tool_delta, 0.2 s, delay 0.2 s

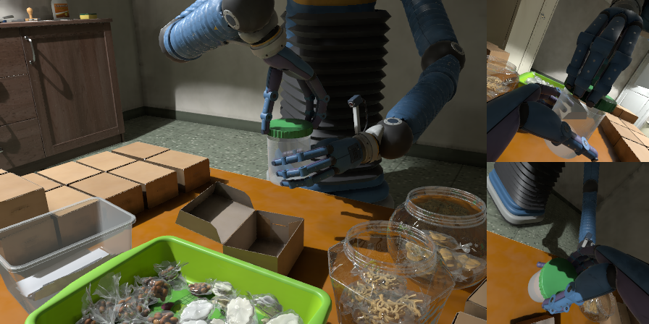R 73 215 797, -7 100 -3, 87 8 48, 86, tips 20 2 147, 24 104 142, 5 103 142, -10 97 138. L 76 297 807, -94 26 21, 25 14 96, 85, tips 19 14 143, 24 -87 145, 2 -86 142, -19 -85 139. Camera 434, -1 34 94, 100 3 0

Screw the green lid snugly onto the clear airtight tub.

R500501511499499500485t500525500i499488501m500491500r501492500 L500500500500500500484t497479504i500511499m501513497r502513498
